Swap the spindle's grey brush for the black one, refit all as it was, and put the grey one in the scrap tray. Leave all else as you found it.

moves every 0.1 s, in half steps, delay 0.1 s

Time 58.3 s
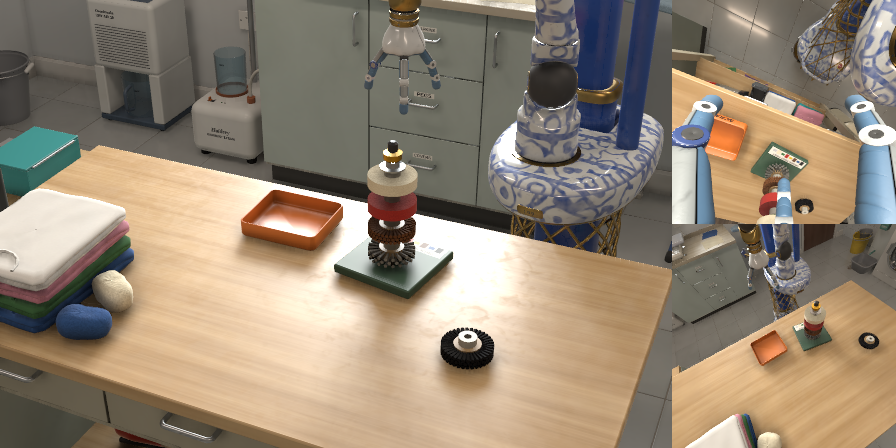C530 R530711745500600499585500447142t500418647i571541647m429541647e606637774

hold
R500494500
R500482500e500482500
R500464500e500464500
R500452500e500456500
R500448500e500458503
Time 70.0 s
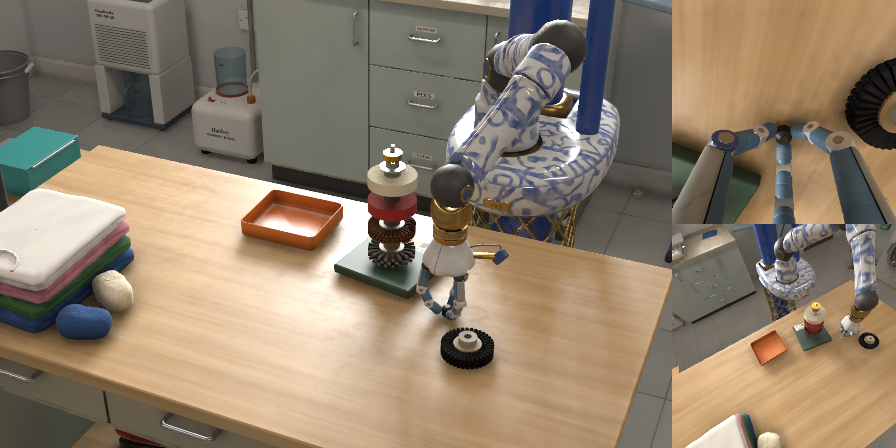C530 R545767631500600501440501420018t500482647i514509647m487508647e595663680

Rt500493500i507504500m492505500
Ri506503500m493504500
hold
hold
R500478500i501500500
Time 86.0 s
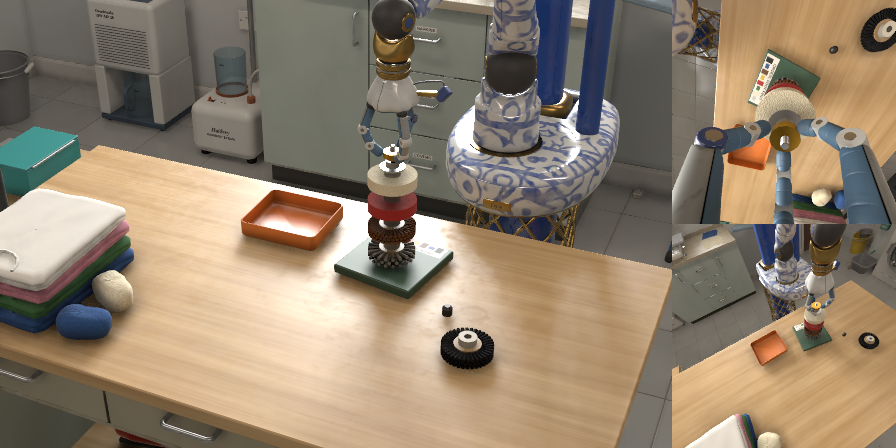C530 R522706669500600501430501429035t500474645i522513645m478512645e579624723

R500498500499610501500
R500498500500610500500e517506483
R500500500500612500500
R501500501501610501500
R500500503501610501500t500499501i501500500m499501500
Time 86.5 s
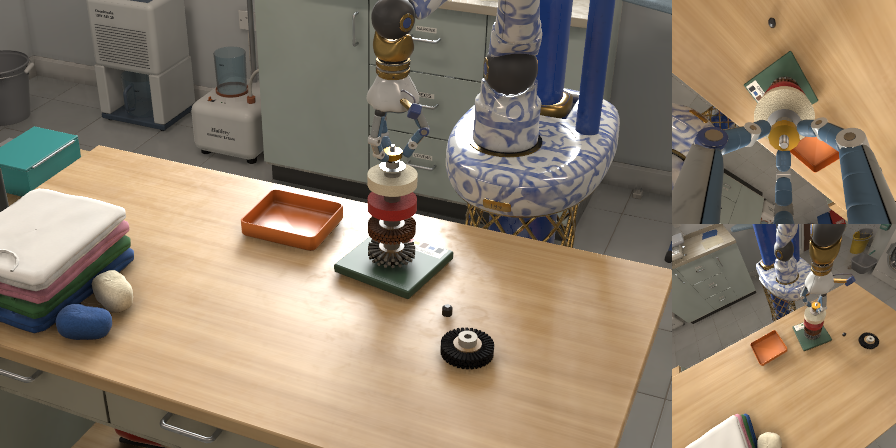C530 R522706669501600500401501514034t500474645i522513645m479512645e582626720

R500500500500610500500
R500500500499610501500m498501501e523510478
R500500500500612503500t500499501i502501501m498501501
R500500500501612501500m498501501
R500500500500606500500t500501501i500500501m501500501
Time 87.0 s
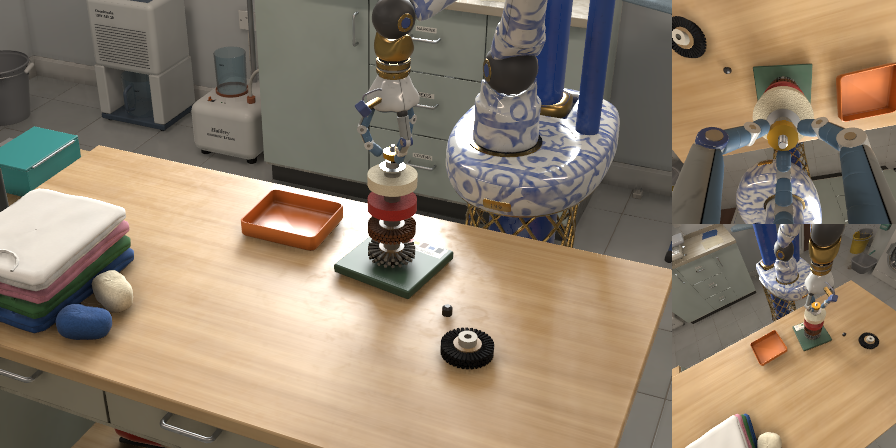C530 R522706669500600500473500596037t500473646i523513646m477513646e588628714

R500498500500590500500t500507500i494497501m506497501
R500498500500564500500t500503500i498499500m502500500
R500500500500512500500t500506497i493496497m507496497
R500500503500460500500t500514493i484491491m515491491
R500500503500420500500t500521489i475486484m525485484
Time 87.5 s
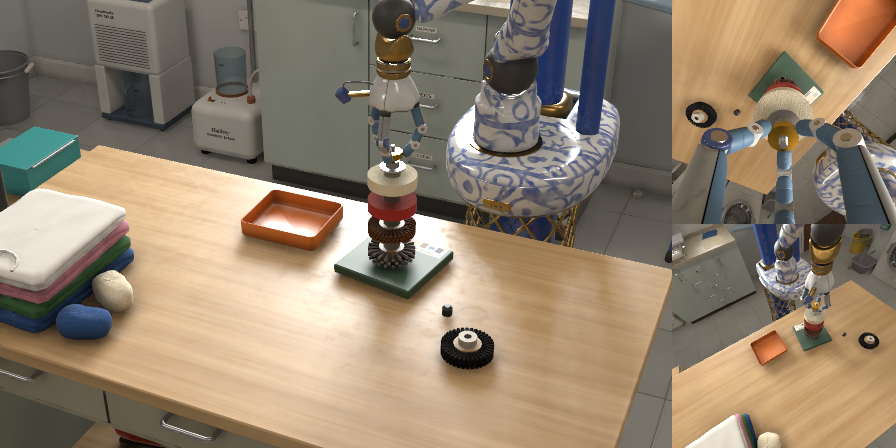C530 R522706669500600500536500593032t500475647i521512646m480512646e591631709

R501498501500398500500t500519490i479488487m523487486
R501498501500390500500t500521490i477487486m524486485
R501498501500388500500i477488486
R501496501501386499500e481490521
R501496501501386499500
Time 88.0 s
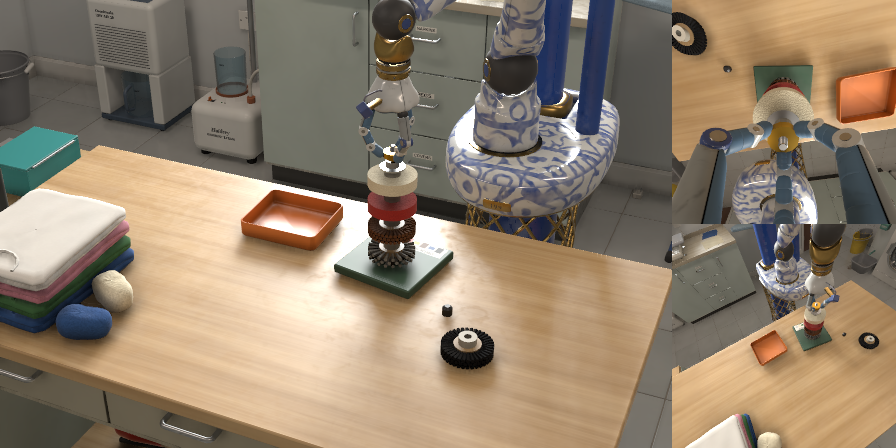C530 R521706669500600500450500587028t500477645i519510645m481511645e586627716

R503498503499388499500
R501496504499386499500
R501498504501386499500
R500498503501388499500
R500496503500388500500
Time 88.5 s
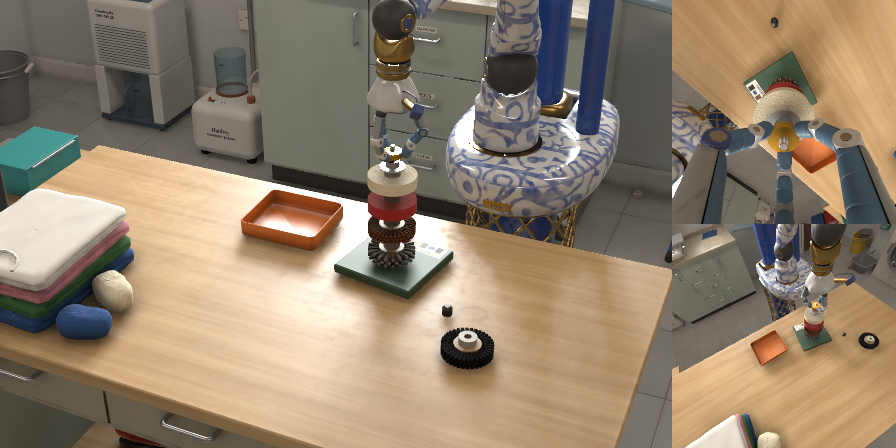C530 R522706668500600500400500500028t500478645i519510645m482511645e581625721

R500496503499388499500
R500498503500388497500e493498507
R500498503501386499500
R500498503500386500500
R500498503500388500500
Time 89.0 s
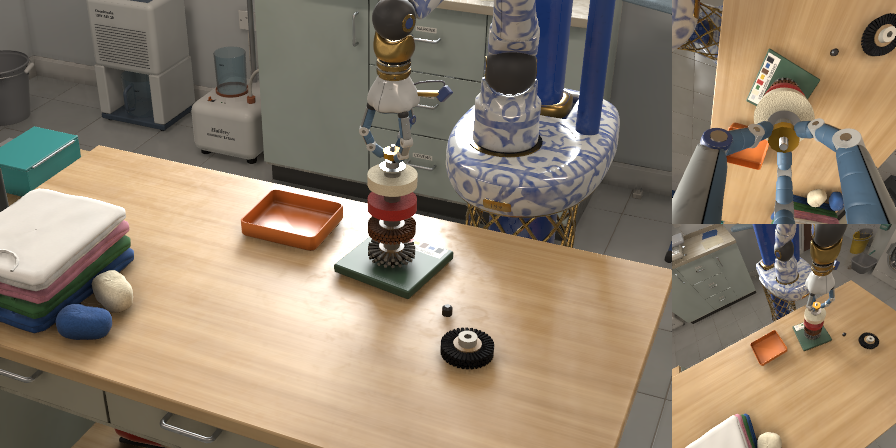C530 R522706669500600500450500414028t500478645i519511645m481511645e578624724

R500496503500388500500i476488486m523484485
R500498503501388499500
R500498503501388499500
R499498501500390500500
R499498501500390500500m525484484
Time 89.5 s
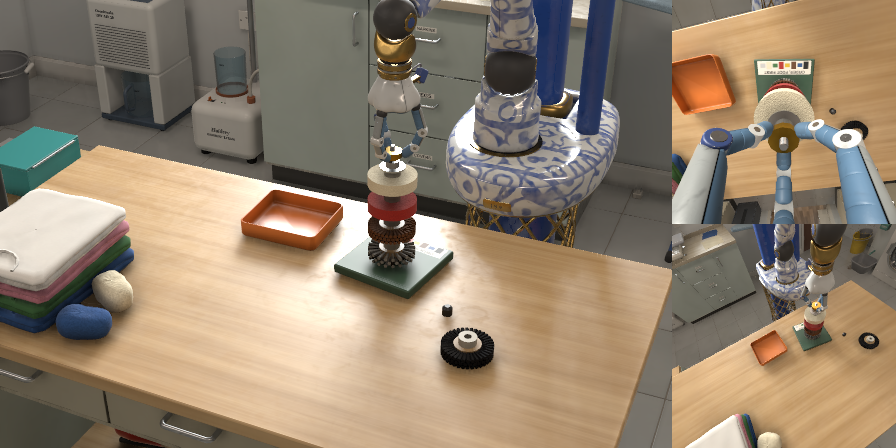C530 R522706669500600500541500409028t500478645i518512645m480511645e576623727

R499498501500388500500
R500498500500388500500
R500498500500390500500
R500498500501390499500
R500498500501392499500t500515493i483490491m520488489e500500500
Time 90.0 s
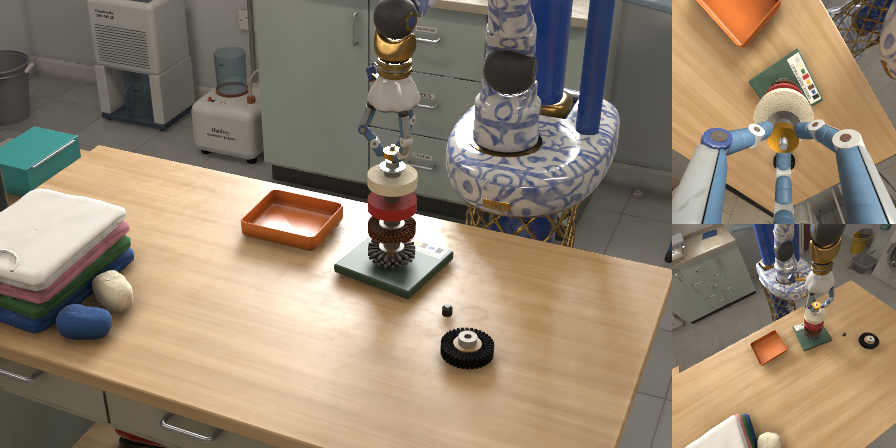C530 R522706669499600500600501499028t500478645i518511645m480511645e574623729

R500498500500410500500t500505498i494496497m507496497
R501498501500432500500t500499500i501500500m499500500
R500498500500462500500t500499500i501501500m499501500
Rt500499500i501501500m499501500
R503500500500498500500i501501500m499501500
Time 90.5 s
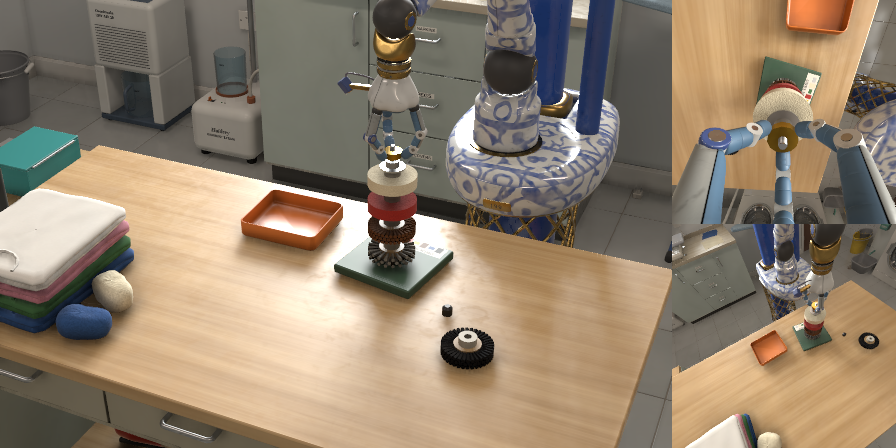C530 R521705669500600500576500565032t500475646i519512645m478511646e573623729

R501500501
Rt500500499
R500500500500504500500
R500500500500526500500
R500498500500552500500
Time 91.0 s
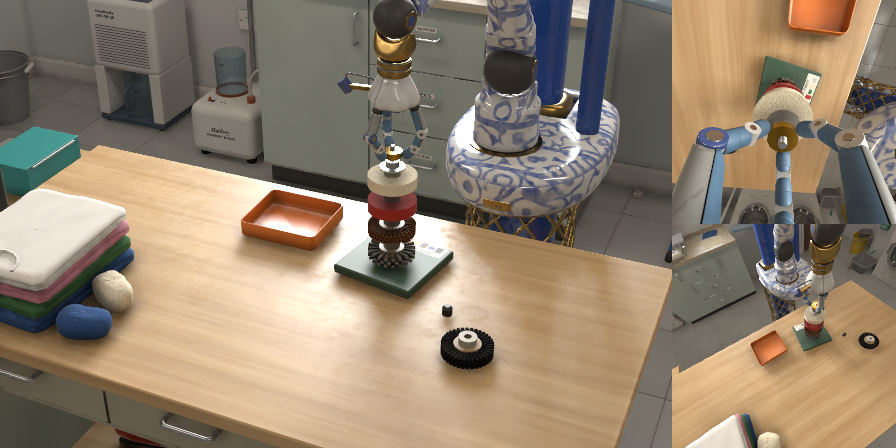C530 R522706669500600500576500565035t500474645i520513645m477512646e573623729

R500498500500580500500
R500500500500600500500
R500500500500608500500t500499501i501501500m500501500
R500500500500610500500
R500500500501612501500
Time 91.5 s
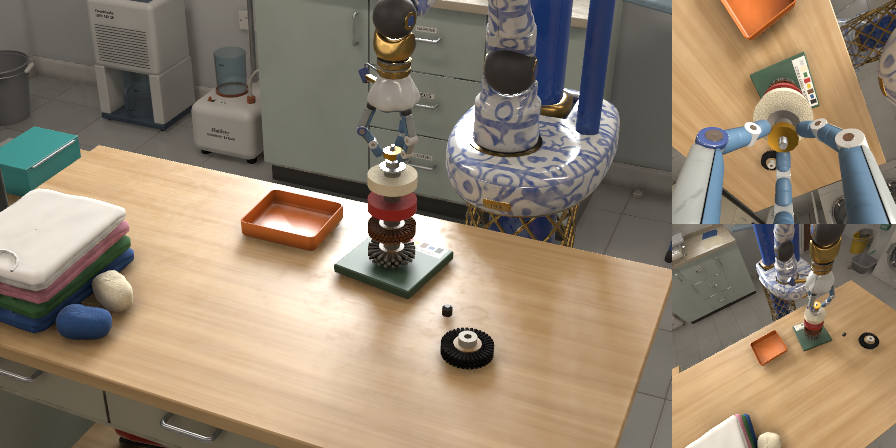C530 R522705669500600500600500495035t500474645i521513645m477512646e574623728

R500500500501612501500t500499500i502500500m499501500
R500498500500612500500i502500501
R500498500499610501500m499501501e511502492
R500500500501612501500t500499501i502501501m499501501
R500500500500610500500
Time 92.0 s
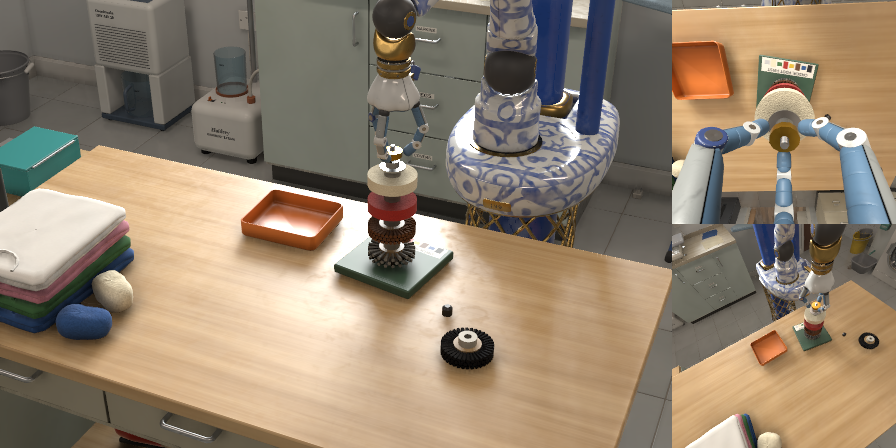C530 R521705669500600500545500411039t500472646i523514646m476514646e576623727

R499500501500610500500m499500500
R500500503500610500500t500499500i501500500
R500500500500612500500
R500500500501612501500
R500500500501612501500e514504486
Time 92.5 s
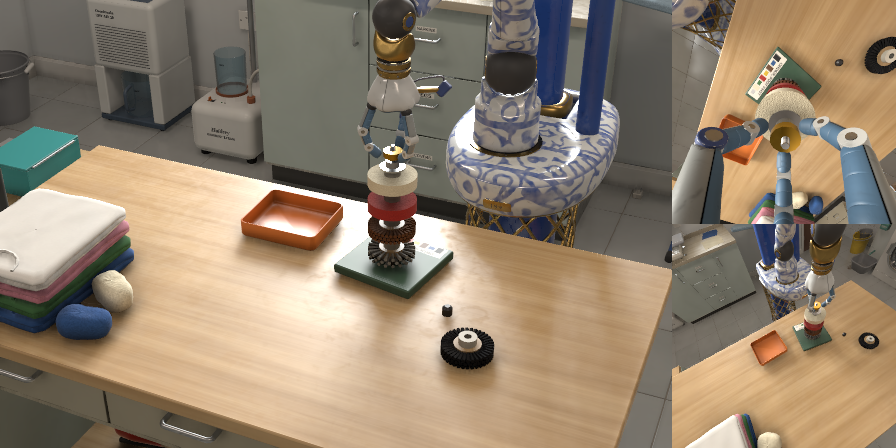C530 R522705669500600500446500416042t500471647i525514646m475514646e578624724

R500500500499610501500
R500500500499610501500
R500498500500610500500
R500498500500610500500
R500500500501612501500e519506482
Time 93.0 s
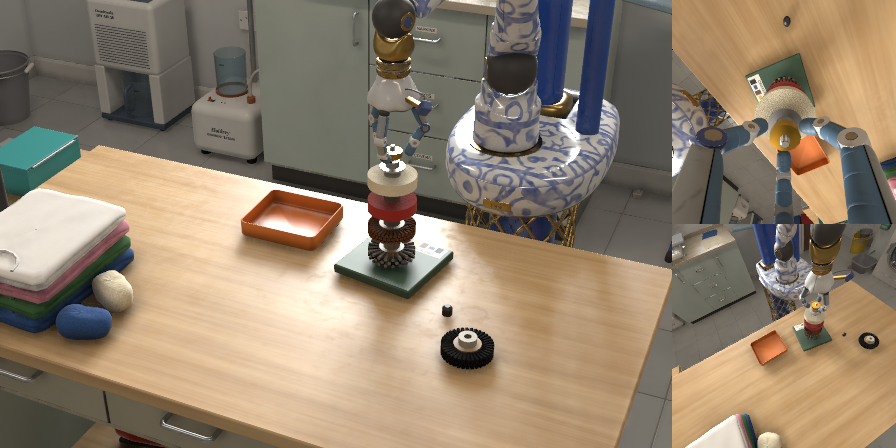C530 R522705669500600500400500494042t500471647i525514646m475514646e581625721

R500500500501612501500
R500500500499610501500
R499500501499610501500
R500500503500610500500e525514474
R500500500501610501500
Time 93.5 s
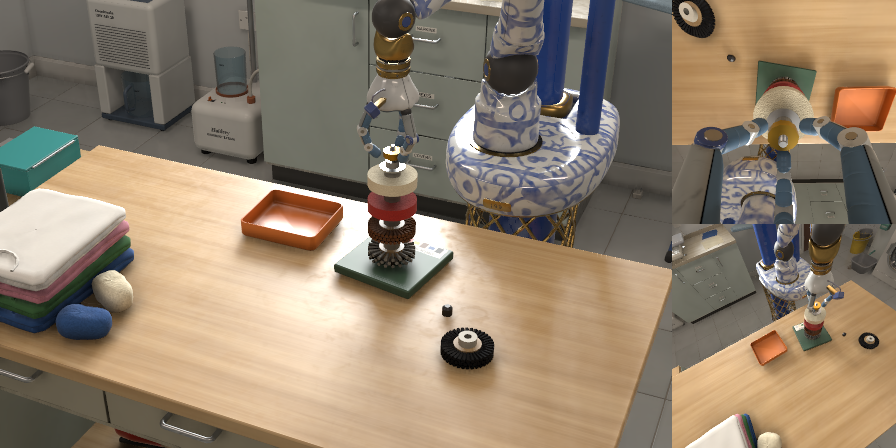C530 R522705669500600499453501588042t500471647i525514646m475514646e586627717

R501500499501608501500t500503500i498499500m502499500
R500500500500592500500t500509500i493496500m507496500
R500500500500564500500t500505500i497499500m503499500
R500500500500512500500t500506498i492495497m508495497
R499500501500460500500t500513493i483490491m517490491
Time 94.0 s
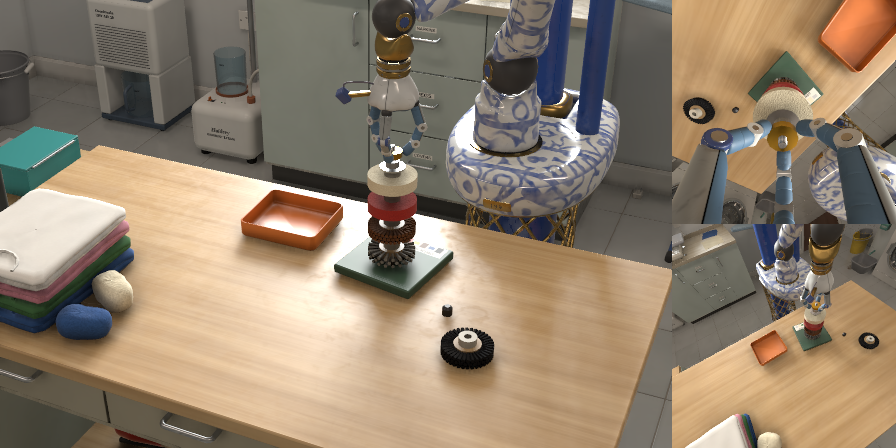C530 R522705669500600499537500593033t500476647i521512647m479512647e591631710

R499498501500420500500t500521489i474485484m525485484
R500498500500398500500t500522489i476485484m526486484
R500498500500392500500
R501496501500390500500i478484485m524487485
R501496501500388500500
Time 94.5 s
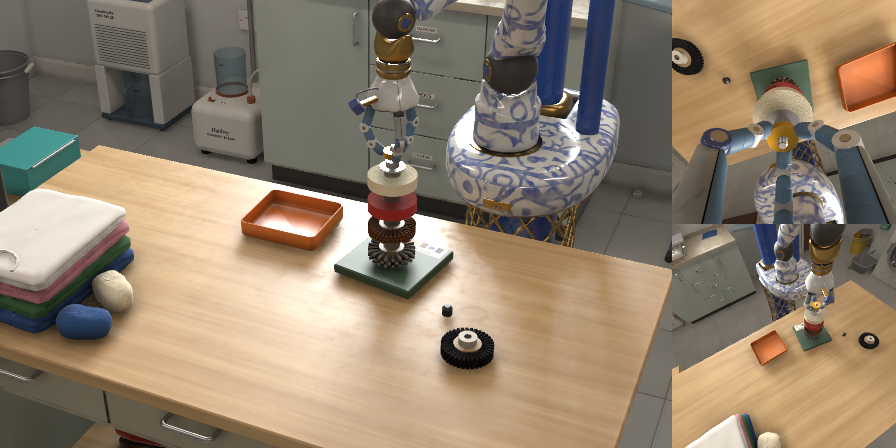C530 R521706669500600500468500595028t500477646i518512645m482511645e587628715

R501496501500388497500
R501496501500388497500
R501498501500388500500e488496511
R501496501500390500500
R503496503501390499500
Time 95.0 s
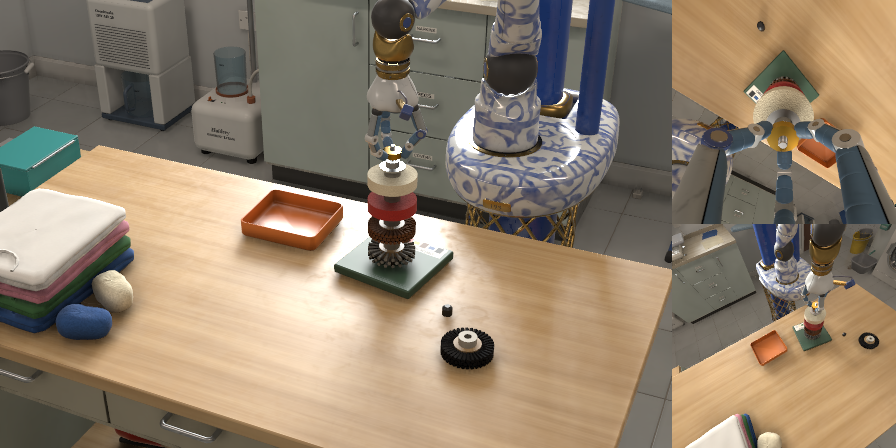C530 R521706669500600500402500520028t500477646i518511645m482511645e582625721

R501498501500388497500
R503496503500390497500t500520490i477483484m523484485
R503496503500388500500
R503498503500388500500
R501496504501390499500
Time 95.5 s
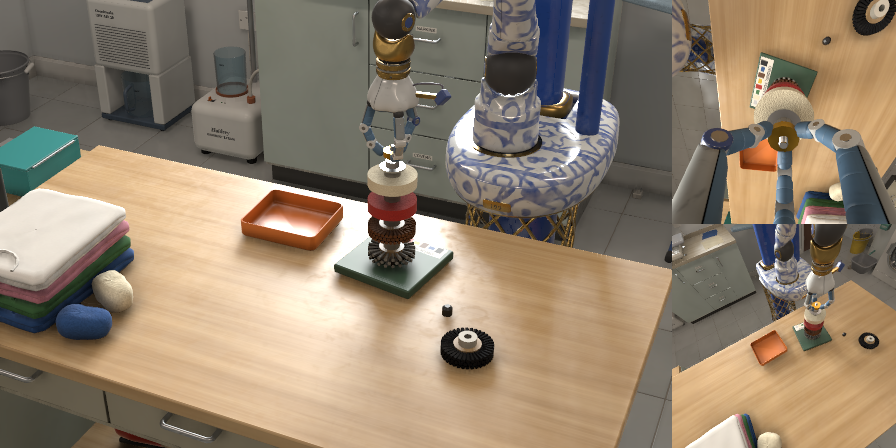C530 R521706668500600500433500425028t500478646i519512645m482511645e578624724

R501496504501390499500
R501498504501388499500
R501498504501388499500
R501496504501390499500
R498496504499390499500
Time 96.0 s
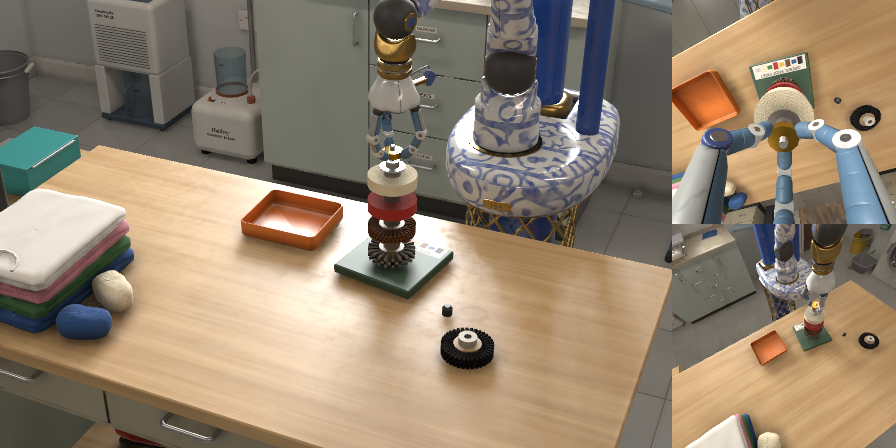C530 R522706668499600500531501405028t500478646i518512645m482511645e576624726

R498498504499390499500e498498504
R500498503500390500500
R500498503503388500500i478482485
R500496503501388499500
R499498501500390500500
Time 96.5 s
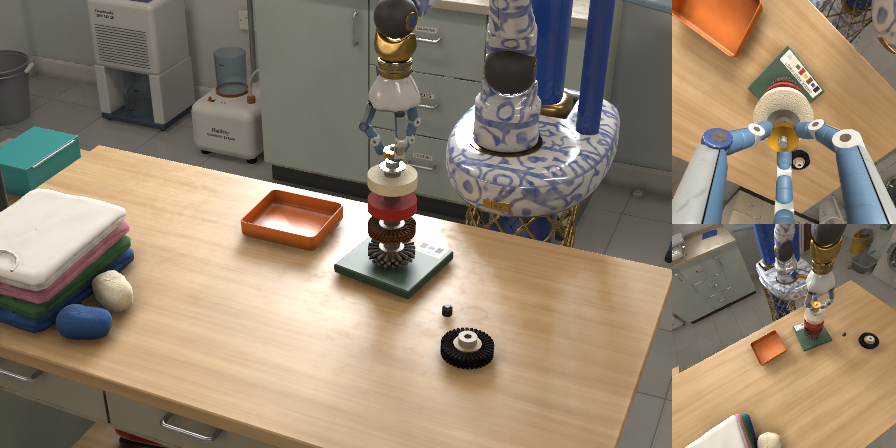C530 R522705669500600500595500469028t500478646i518511645m482511645e574623728

R499498501500392500500t500516493i483487490m518488490
R499496501500410500500t500505498i494495497m506496497
R499498501500434500500t500499500i501500500m499500500
R499498501500464500500t500499500i501500500m499500500
Rt500499500i501500500m499501500
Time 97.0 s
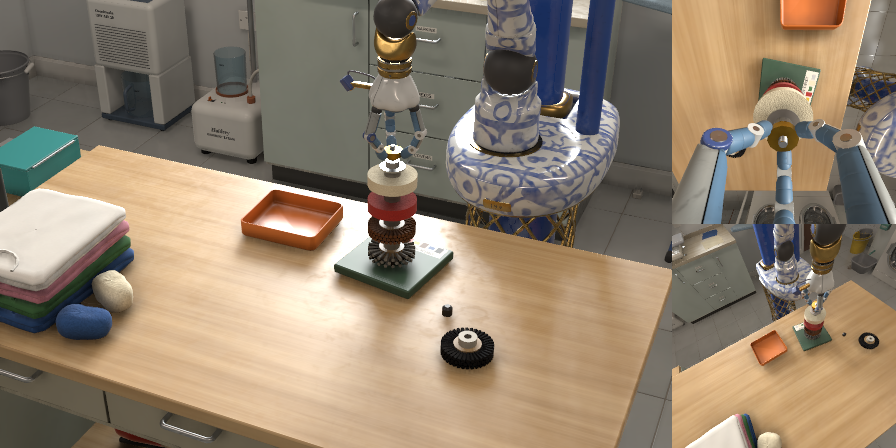C530 R522705669499600500579501562030t500476646i519512645m480511646e573623730

R500500500500498500500t500498500i502500500
Ri502500499m499501499
R500500500500504500500
R500500500500524500500
R500500500500548500500t500499500i501501501m498501501
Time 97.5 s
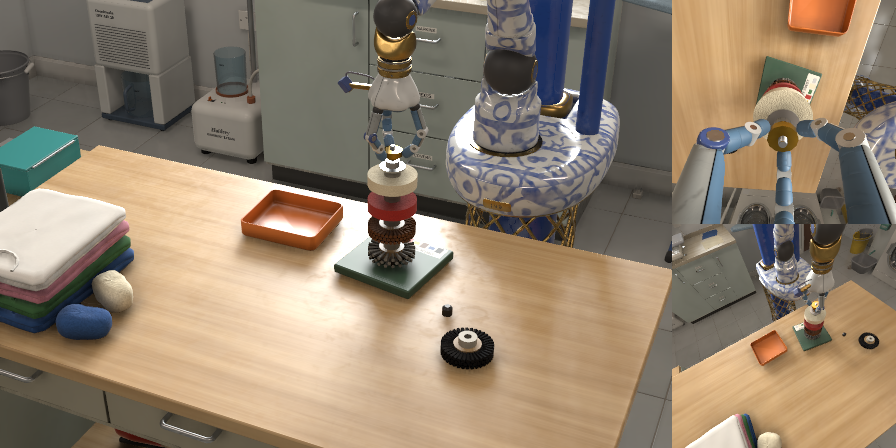C530 R522705669499600500575501566035t500473646i521513645m479512645e573623730

R500500500500574500500i502501501m498501501
R500498500500594500500
R500498500500602500500t500499500
R500500500500604500500i501501501m499501501
R500500500500604500500i501501501
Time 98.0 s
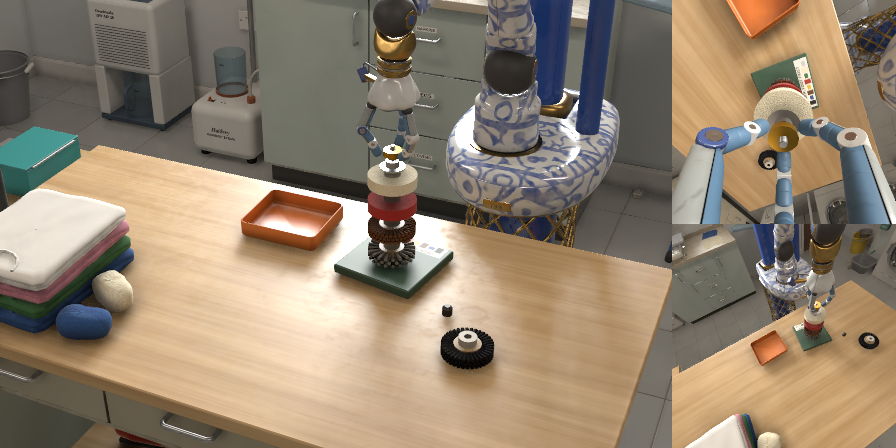C530 R522705669500600500600500500039t500472646i523514646m477513646e574623729

R500500500500602500500t500499500e511502492
R500500500500602500500i501500500m499500500
R500500500501602501500
R500498500501604501500
R500498500500602500500
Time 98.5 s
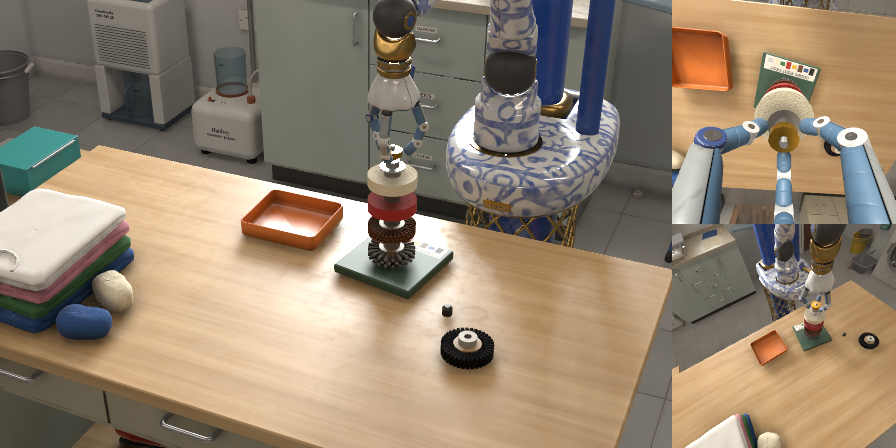C530 R522705669500600500556500417042t500471646i525514646m475514647e576624727

R500500500500602500500
R500500500500602500500
R500500500499604501500
R500500500500604503500
R500500500500604500500e513504488
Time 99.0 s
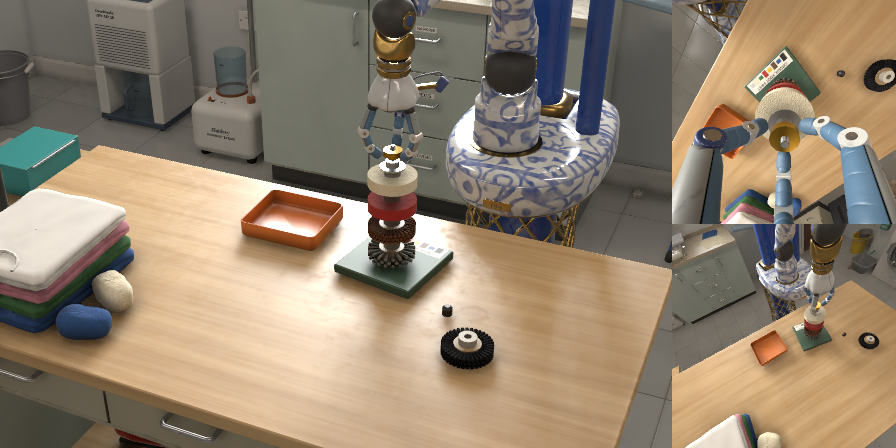C530 R522705669500600500463500407042t500471646i525514646m475514647e577624725

R500500500500604500500
R500498500500602500500
R499498501500602500500
R499500501500602500500
R500500500501600501500t500502500i498499500m502499500
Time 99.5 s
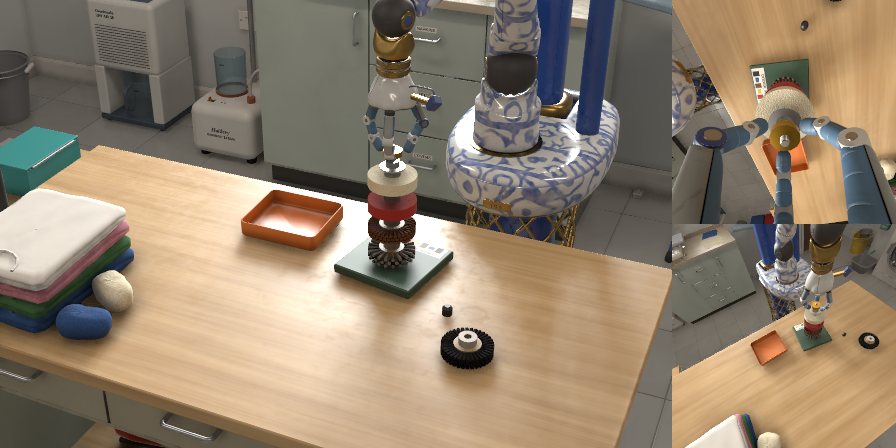C530 R522705669501600500403501477042t500471646i525514646m475514647e580625722

R500500500501584501500t500508500i493496500m507496500
R500500500499558501500t500507500i495497500m505497500
R500500500499510501500t500506498i492495497m509495497
R501498501500464500500t500513494i482490491m518490491e500498500
R500498500501428499500t500521489i473485483m527485483
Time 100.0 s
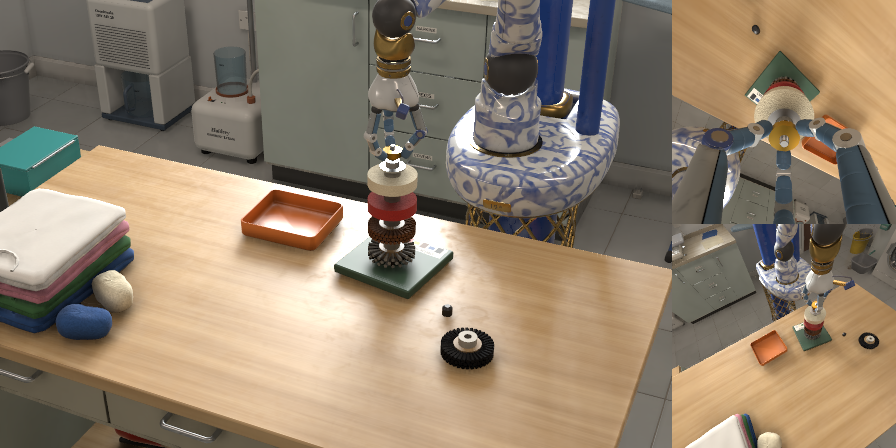C530 R522705669500600500407500536031t500477646i521512647m480511647e582625721

R500498500500406500500t500521489i472484482m527486483
R499498501499398499500
R500496500500396500500i474483483
R500496500500396500500m527488483
R501496501501396499500
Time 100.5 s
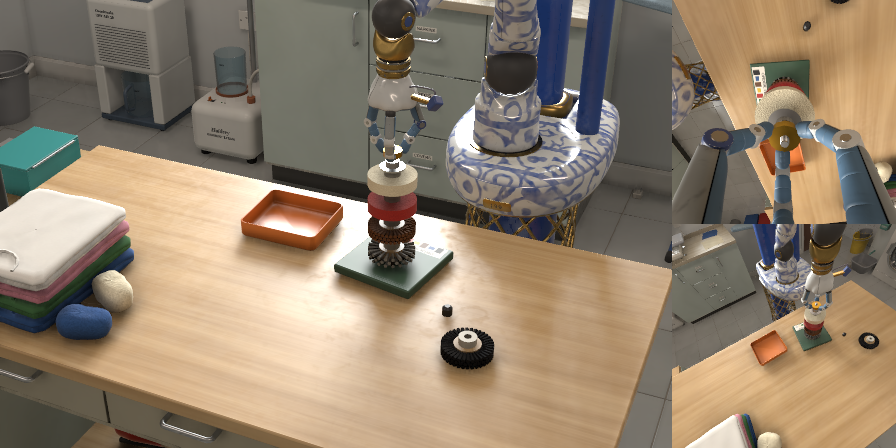C530 R522705669500600500411500455028t500479645i519512646m481509646e579624723

R501496501501396499500
R501496501499396499500
R501496501499398499500
R501496501501398499500t500519490i474482482
R501496501501396499500
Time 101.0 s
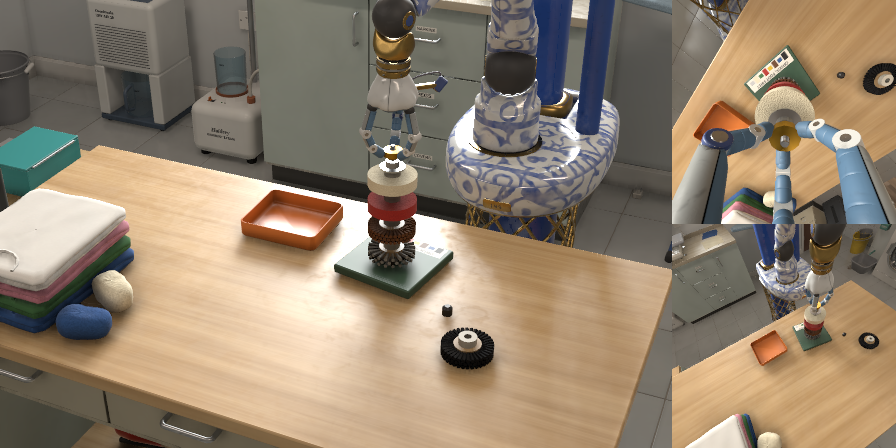C530 R521705669500600500486500401028t500479645i519512646m481510646e577624726

R503496503500396500500
R503494503500398500500
R503494503501396499500m528489483e500500503
R503496503500396500500
R503498503500396500500
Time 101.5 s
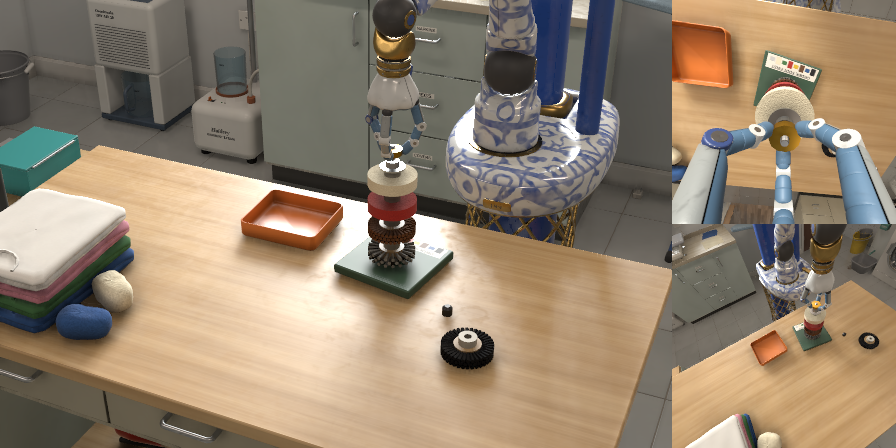C530 R521705669500600500574500433028t500479645i519511646m481510645e575623727

R501498504501396499500
R501498504501398499500
R501498504500396500500
R501498504500400500500
R500498503501418499500
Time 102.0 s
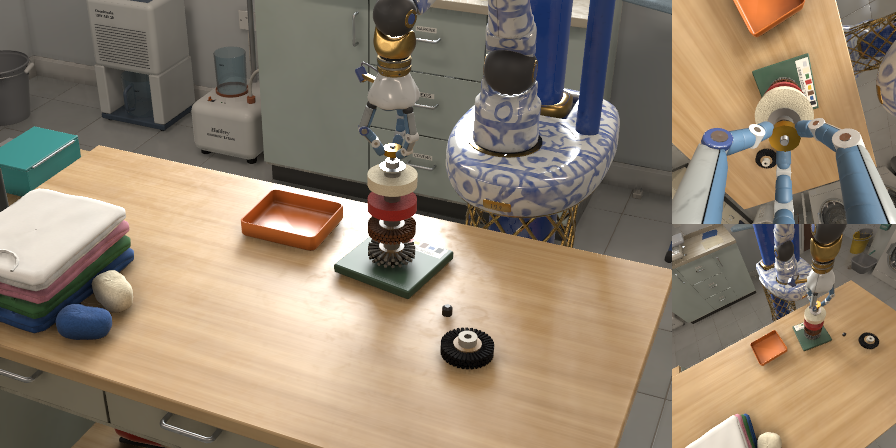C530 R522704668500600499597501524028t500479645i520511646m482510645e574623729

R500500503501438499500
R500500503500466500500
R500500503500488500500
hold
Ri473483482m526489484
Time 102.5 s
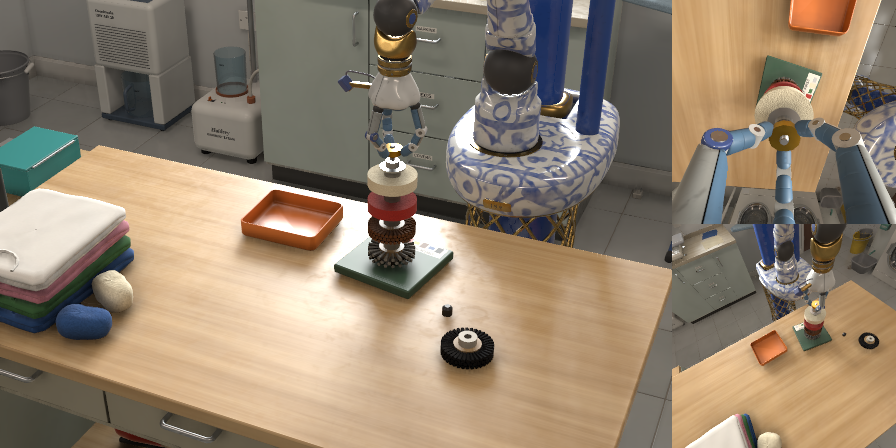C530 R522704669500600500575500566028t500478645i520511646m482510645e573623730

R498496504t500518491i475484484m525490486
R498486504t500516493i477485486m522491488
R498472504t500515494i479486488m520492490
R497454503t500514494i480487489m519493491
R503442500t500513494i481488489m518494491
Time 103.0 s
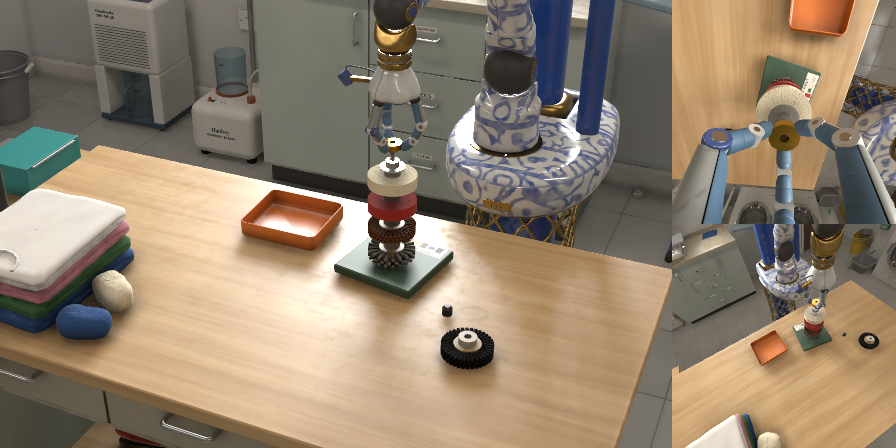C530 R522700669500600500575500567028t500477646i521510646m482510645e573623730

R521446491i481489489m516494492
R546460475500504500500i481490490m515494493
R569482462500522500500t500512495m514493493
R580504456500544500500i481490490
R577534459500568500500
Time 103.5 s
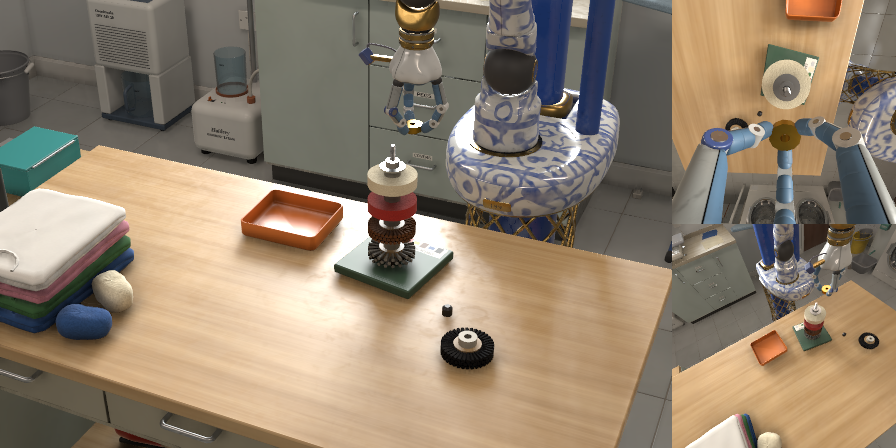C530 R533691663499600500582501557028t500478645i522510646m483511645e576622732

R567562466500586500500m513493494
R549582476500596500500i481491490
R534592484499598499500e513508471
R529596486497598500500
R529596486499598501500
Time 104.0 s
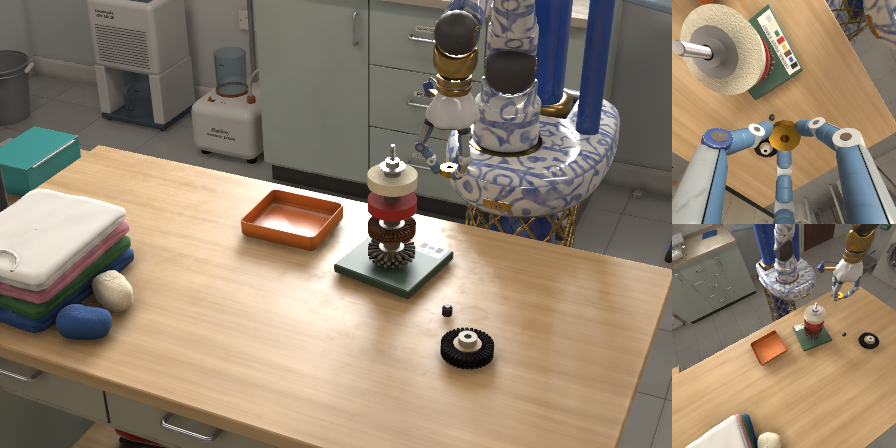C530 R547711655500600500598500478029t500478645i521511646m482511646e580623726

R527596488500598500500
R527596488500598500500
R529596486499598501500
R530596488499598501500
R527596488499598501500e531538440
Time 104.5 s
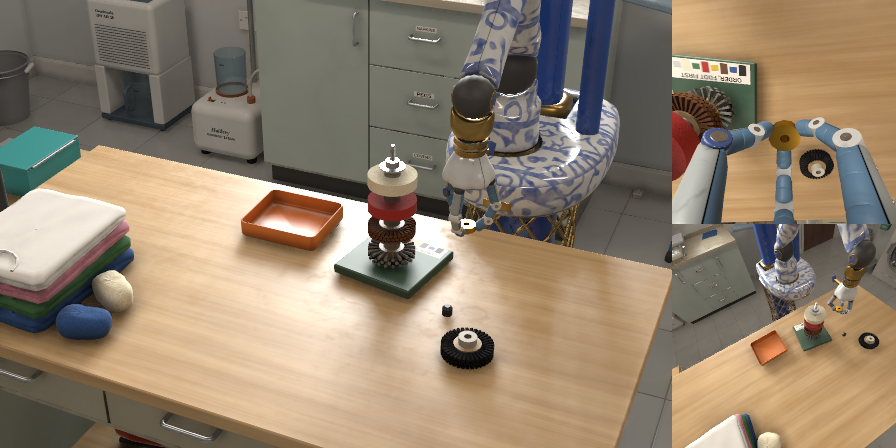C530 R555738651500600501542501409029t500478645i521511646m482511646e583629713

R523588489500596500500e534540443
R514554495499598501500
R504518499499594501500
R501500501497576500500
R500504500499556499500
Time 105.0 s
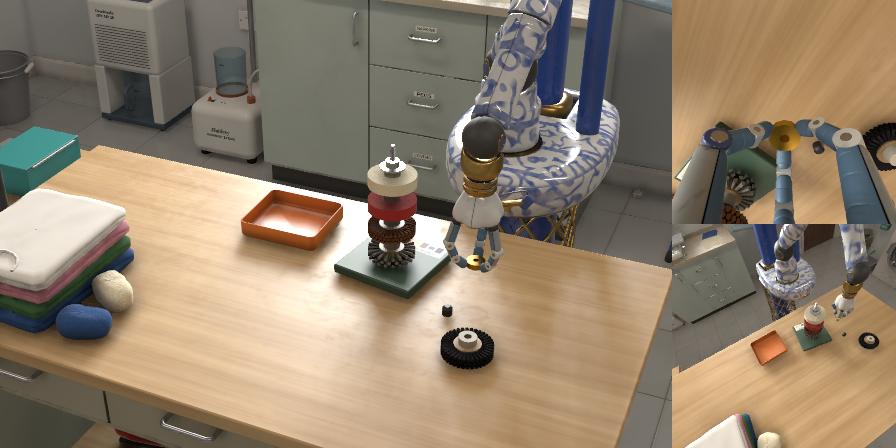C530 R559753649500600501462501407029t500478645i521511646m482511646e591637701

R500532500500530500500
R501560499t501508496i486492493m511495495
R501560499t500503499i495497498m504498499
R500540500t500499500i501500500m499500500
R500518503t500499500i501501500m499501500
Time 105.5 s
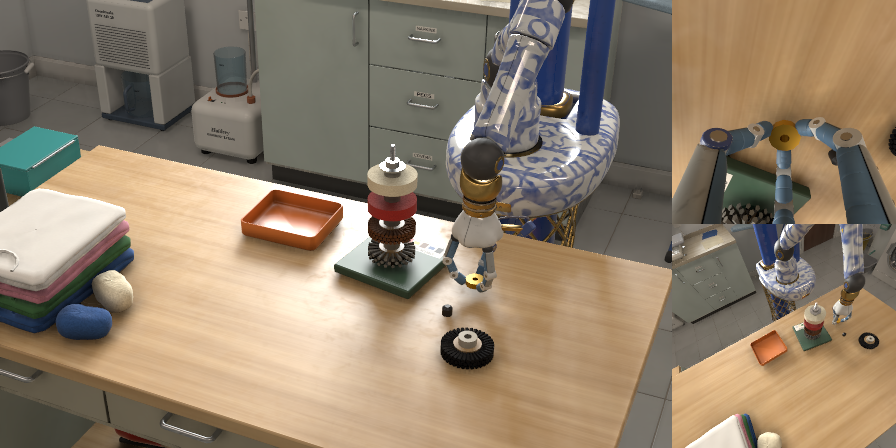C530 R559764648500600501439501420030t500477646i522511646m481511646e591642695

Rt500498500i501501500m499501500
Rt500498500i501501500m498501500
Rt500495500i504503500m494503500
Rt500490500i508505500m490506500
hold
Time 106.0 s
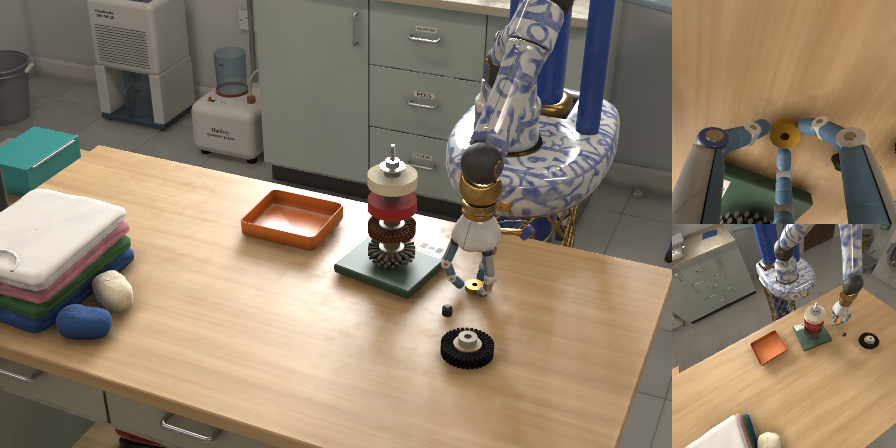C530 R559766649500600500440500420040t500472646i525514646m477513646e591643694

hold
R500480500t500498501i502502500m497502500
R500456500t500497501i502502500m497502500
R500430500t500491500i507505500m492504500
R500412500t500487500i511507500m488507500e513462546
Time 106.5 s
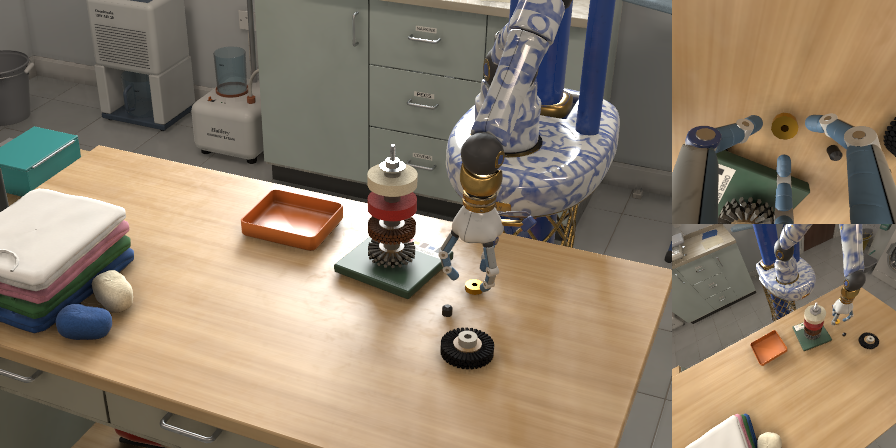C530 R559761649500600500440500420056t500464647i531518647m469518646e591641697

R500398500t500484500i514508500m486508500e513460551
R500394500t500483500i516509500m485509500
R499394499500500500500t500486500i513508500m487508500
R499392499
R501392499t500496500
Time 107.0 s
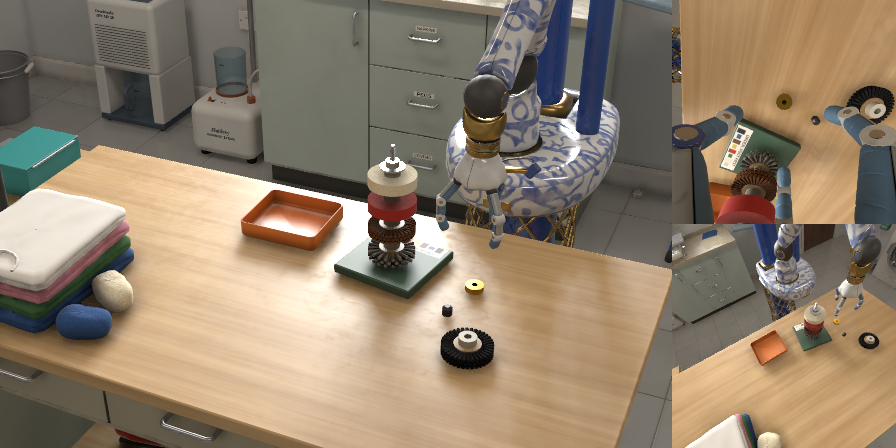C530 R559731649500600499440499420105t500439647i552530647m448530647e593630711

R501392499
R499392499i501500500
R494392500
R483398508
R466406516
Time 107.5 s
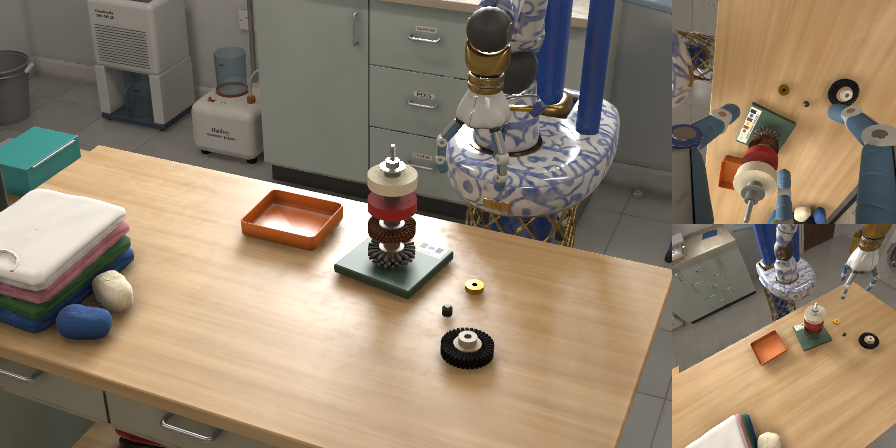C530 R559702649500600499440499420110t500437647i554531647m446532647e591624722

R441428528
R419456539
R406478546e482500501
R404494548
R407514545
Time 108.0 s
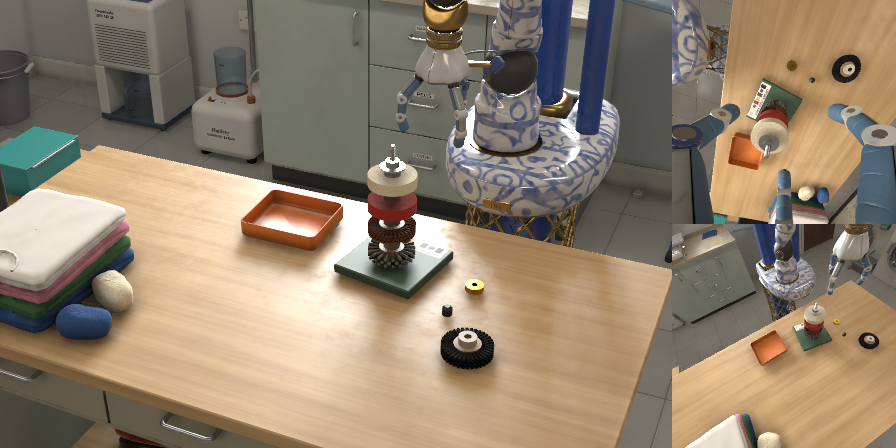C530 R542688658500600500440500420110t500437647i554531647m446532647e586623726

R413532542
R434556533
R457572522
R479564512
R493546504
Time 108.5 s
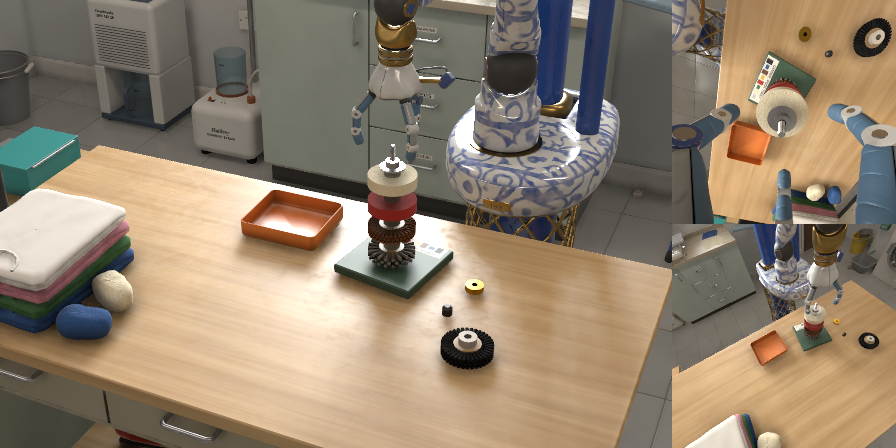C530 R522699668500600500440500420110t500437647i554531647m446532647e581624723

R500522500
hold
R500500500
hold
R500502500
R500512500
